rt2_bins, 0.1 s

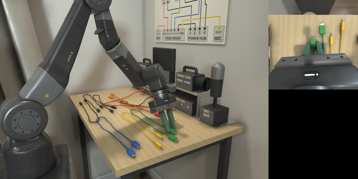R 560 -4 17, 11 -44 -89, -97 -24 0, 20. Base. Camera 207 -629 375, 30 91 -27, 95 -32 -3

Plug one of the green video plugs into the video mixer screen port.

0 128 128 132 128 128 128 255 128 128 128
